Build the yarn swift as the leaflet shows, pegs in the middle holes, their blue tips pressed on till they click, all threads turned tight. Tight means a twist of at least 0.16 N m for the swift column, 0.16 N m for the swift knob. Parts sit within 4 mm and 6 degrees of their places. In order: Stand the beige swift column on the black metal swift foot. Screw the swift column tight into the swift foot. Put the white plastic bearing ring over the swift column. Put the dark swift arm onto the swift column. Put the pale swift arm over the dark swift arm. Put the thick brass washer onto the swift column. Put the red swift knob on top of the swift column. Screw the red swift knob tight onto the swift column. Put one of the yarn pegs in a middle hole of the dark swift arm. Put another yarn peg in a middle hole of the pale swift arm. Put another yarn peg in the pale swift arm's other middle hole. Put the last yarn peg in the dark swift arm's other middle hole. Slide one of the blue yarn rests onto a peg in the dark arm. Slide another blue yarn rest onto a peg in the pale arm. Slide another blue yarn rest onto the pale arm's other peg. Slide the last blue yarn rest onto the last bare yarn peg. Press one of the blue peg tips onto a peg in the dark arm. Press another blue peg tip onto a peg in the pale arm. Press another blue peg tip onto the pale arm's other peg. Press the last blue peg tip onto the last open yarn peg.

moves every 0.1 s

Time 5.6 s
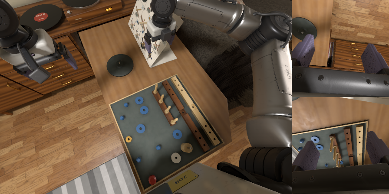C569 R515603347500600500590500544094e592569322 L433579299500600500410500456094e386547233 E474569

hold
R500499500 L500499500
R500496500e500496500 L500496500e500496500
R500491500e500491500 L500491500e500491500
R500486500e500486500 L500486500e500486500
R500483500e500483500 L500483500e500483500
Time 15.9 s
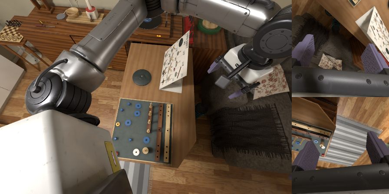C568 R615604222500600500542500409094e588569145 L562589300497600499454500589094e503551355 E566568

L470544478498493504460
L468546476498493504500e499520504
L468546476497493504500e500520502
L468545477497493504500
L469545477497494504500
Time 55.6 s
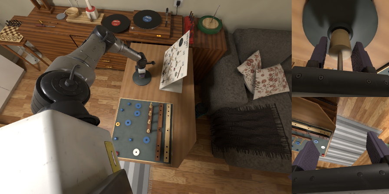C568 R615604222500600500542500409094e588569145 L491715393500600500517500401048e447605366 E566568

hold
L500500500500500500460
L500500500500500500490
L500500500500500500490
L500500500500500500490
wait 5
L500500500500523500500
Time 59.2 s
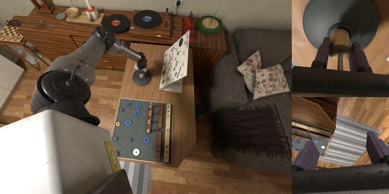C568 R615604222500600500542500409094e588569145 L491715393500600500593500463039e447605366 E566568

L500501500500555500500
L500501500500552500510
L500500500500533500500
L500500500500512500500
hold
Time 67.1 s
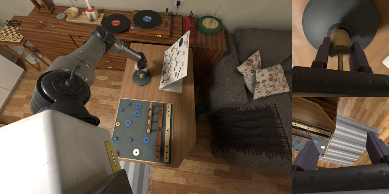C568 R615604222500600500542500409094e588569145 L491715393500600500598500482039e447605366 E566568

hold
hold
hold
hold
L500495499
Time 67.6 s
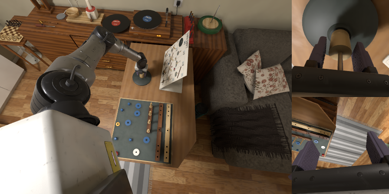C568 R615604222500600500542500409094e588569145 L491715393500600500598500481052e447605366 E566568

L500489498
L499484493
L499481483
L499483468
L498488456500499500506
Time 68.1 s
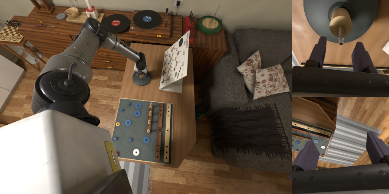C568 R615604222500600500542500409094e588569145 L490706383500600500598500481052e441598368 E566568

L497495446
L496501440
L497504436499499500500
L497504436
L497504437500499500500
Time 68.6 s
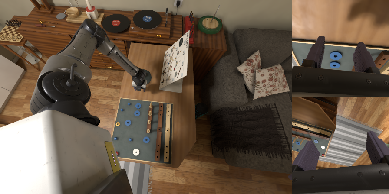C568 R615604222500600500542500409094e588569145 L489707350500600500598500482058e437599368 E566568

L497505437500498500500
L497505437e511520493
L497504437
L497504437499499500500
L496505437
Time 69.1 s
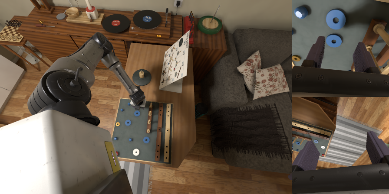C568 R615604222500600500542500409094e588569145 L488709315500600500599500485058e442611363 E566568

L496504437500499500500
L497504437
L497504437500499500500
L497504437
L497505437500499501500e520538466
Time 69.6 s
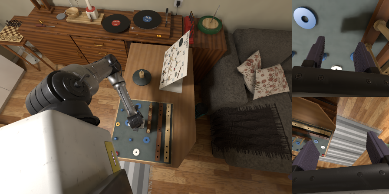C568 R615604222500600500542500409094e588569145 L486711281500600500599500486058e450631350 E566568

L496505437e520537462
L497504437500499500500e516535458
L496504438e513533455
L497504444500499500500
L498504453500499500500
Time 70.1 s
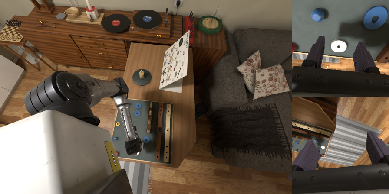C568 R615604222500600500542500409094e588569145 L485714249500600501599500488058e459649327 E566568

L498503467
L498502479
L499501491
L500500498
hold
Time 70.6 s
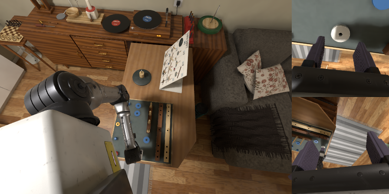C568 R615604222500600500542500409094e588569145 L484714241500600501599500489058e461654318 E566568

hold
L500508500
L500517501
L500523500
L500525500499499500500
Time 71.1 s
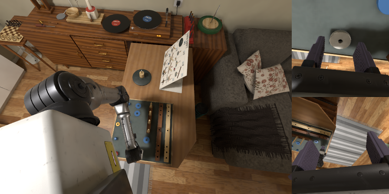C568 R615604222500600500542500409094e588569145 L484722241500600500599500489058e460654316 E566568

L500520500
L500512501500500500500
L500505500
hold
hold
L500500500500500500460
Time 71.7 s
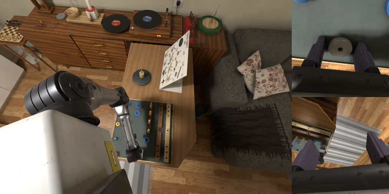C568 R615604222500600500542500409094e588569145 L484727241500600500599500489058e460655315 E566568

L500500500500500500460
L500500500500500500460
L500500500500500500460
L500500500500500500460
L500500500500500500490
L500500500500500500490
L500500500500500500490
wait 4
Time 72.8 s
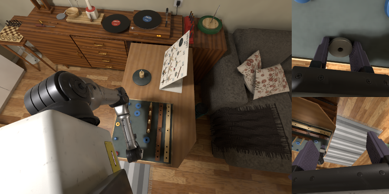C568 R615604222500600500542500409094e588569145 L484727241500600500599500489042e460655315 E566568

L500495501
L500489504
L501481512
L501476522
L502476536500501500500
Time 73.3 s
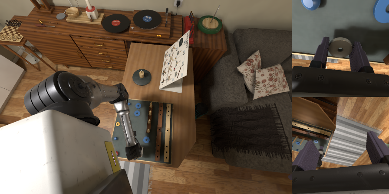C568 R615604222500600500542500409094e588569145 L485719246500600500599500489042e459652321 E566568

L503479548e496475544
L504484556500501500500
L504489561
L503491562500501500500
L502491562
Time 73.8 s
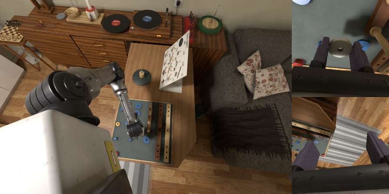C568 R615604222500600500542500409094e588569145 L486711276500600500599500487042e453635345 E566568

L503491562500501500500
L504491562
L504491562501501500500
L503491562
L503491562500501500500
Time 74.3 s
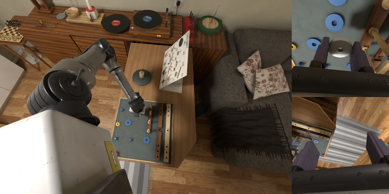C568 R615604222500600500542500409094e588569145 L487706310500600500599500486042e443614361 E566568

L503490562500501500500
L503490562
L503491561501501500500
L504491561
L504491562500501500500
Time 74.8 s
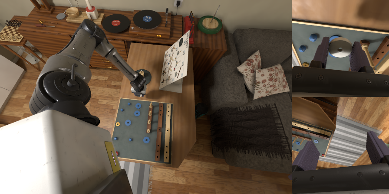C568 R615604222500600500542500409094e588569145 L489701343500600501599500484042e435598368 E566568

L503491562500501500500e496480505
L503491562500501500500
L503491562501501500500
L503491561501502500500
L503492555
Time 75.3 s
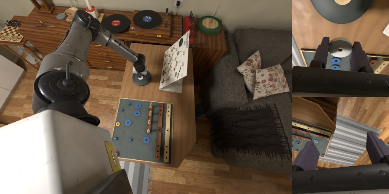C568 R615604222500600500542500409094e588569145 L490696377500600501598500482042e434591369 E566568

L503494547
L502497533
L501498520
L500499509
hold
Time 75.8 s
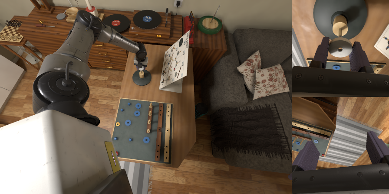C568 R615604222500600500542500409094e588569145 L491694393500600501598500481042e436591370 E566568

L500500500
hold
hold
L500506500
L500513500
L500517499
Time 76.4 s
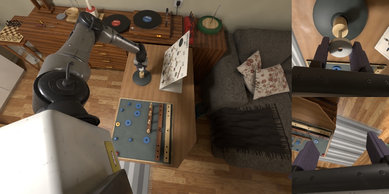C568 R615604222500600500542500409094e588569145 L491697393500600501598500481042e438593369 E566568

L500519500
L500524500
L500528500
L500523500
L500515500
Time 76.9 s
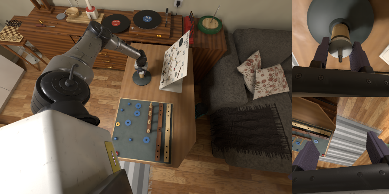C568 R615604222500600500542500409094e588569145 L491709393500600501598500481042e443601367 E566568

hold
L500502500
hold
hold
L500501500499500500514
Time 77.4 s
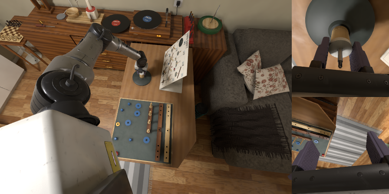C568 R615604222500600500542500409094e588569145 L491711393500600501598500481042e444603367 E566568

hold
hold
hold
L500500499
hold
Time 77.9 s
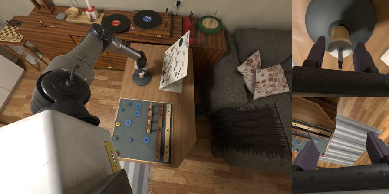C568 R615604222500600500542500409094e588569145 L491711393500600500598500481056e444603367 E566568

hold
hold
L500493500
L501484498e495486505
L502473495
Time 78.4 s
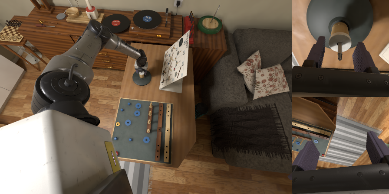C568 R615604222500600500542500409094e588569145 L491706392500600500598500481056e443600368 E566568

L503466489
L506467477
L510473465500499500488
L515484452
L517493444
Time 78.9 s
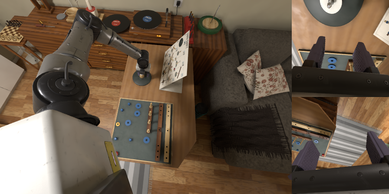C568 R615604222500600500542500409094e588569145 L497692375500600501598500482056e436591370 E566568

L518498439499499500500
L518499438
L518499438499499500500e520513498
L519499438499498500500e524515497
L519499439e527519495
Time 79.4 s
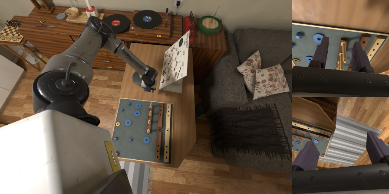C568 R615604222500600500542500409094e588569145 L507692341501600500599500485044e444597369 E566568

L518499438
L518499438500499500500
L518499438500498500500
L518499439
L517500439
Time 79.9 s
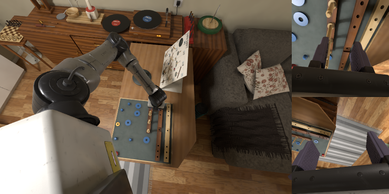C568 R615604222500600500542500409094e588569145 L517691308500600500599500487044e462611362 E566568

L517503441500499500500
L516508445e538527472
L514520454499499500500
L511532464
L507540475500499500500
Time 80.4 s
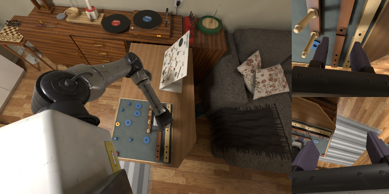C568 R615604222500600500542500409094e588569145 L524701283500600500599500488044e479626347 E566568

L504541484
L502532491
L501520495
L500509498
hold
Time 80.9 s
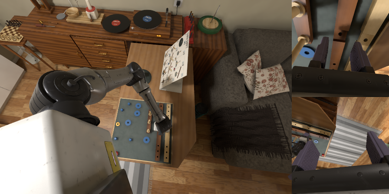C568 R615604222500600500542500409094e588569145 L525714279500600500599500489044e482634339 E566568

hold
L500508501
L500517501
L500523500
L500525501
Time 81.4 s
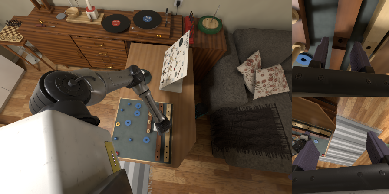C568 R615604222500600500542500409094e588569145 L526722279500600500599500489044e481636337 E566568

L500520501
L500512500
L500505500
L500502500
hold
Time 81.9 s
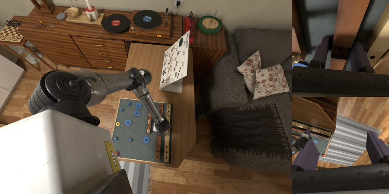C568 R615604222500600500542500409094e588569145 L525726279500600500599500489044e481638334 E566568

L500500500500500500460
L500499500500500500460
L500499500500500500460
hold
L500500500500500500463
hold
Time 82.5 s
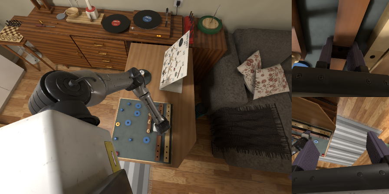C568 R615604222500600500542500409094e588569145 L525726279500600500599500489030e481638334 E566568

hold
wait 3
L500495501
L500488502
L499477507500498500500
L497466511
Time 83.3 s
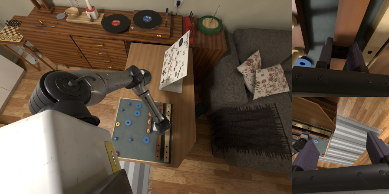C568 R615604222500600500542500409094e588569145 L525721280501600500599499490030e480636337 E566568

L495455517500497500500e493477528
L494450522500496500500e490472531
L492451527500495501500e485471531
L490456531499494501500e481471530
L488467538499492501500
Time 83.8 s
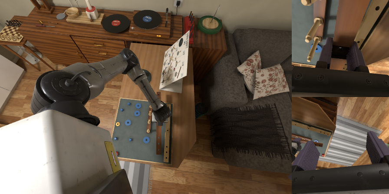C568 R615604222500600500542500409094e588569145 L521696293500600500600500498030e473622353 E566568

L487479546500491500500
L485490552500490500500
L484498556500489500500
L483502558500488500500
L482503559501488500500
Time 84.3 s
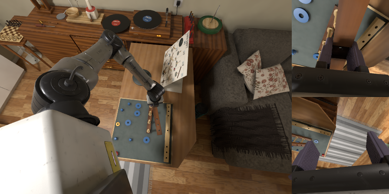C568 R615604222500600500542500409094e588569145 L513691321500600499598500518030e454608365 E566568

L483503559501489500500
L483502559500489500500
L483502559500488500500
L483502559501488500500
L483503558501489500500
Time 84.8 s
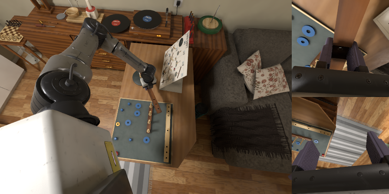C568 R615604222500600500542500409094e588569145 L503692353500600499592500539030e439597368 E566568

L483502558500489500500e489486503
L483502558500488500500
L483502558501488500500
L484502552501490500500
L487501544500492500500
